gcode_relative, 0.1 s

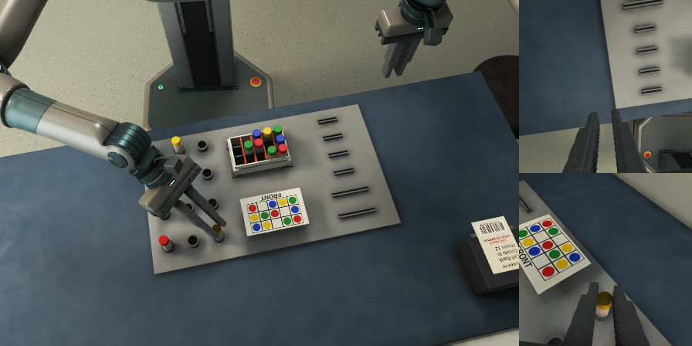R 753 72 881, 42 57 -71, 80 -60 0, 19. L 461 479 1013, 0 0 -100, 14 -99 0, 17. Base. Camera 1053 152 1791, -42 2 -91, 6 100 0

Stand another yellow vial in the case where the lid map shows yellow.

T1 G91 G1 X-3.9 Y1.7 Z15.4 A0.0 B0.0 C0.0 S0.0
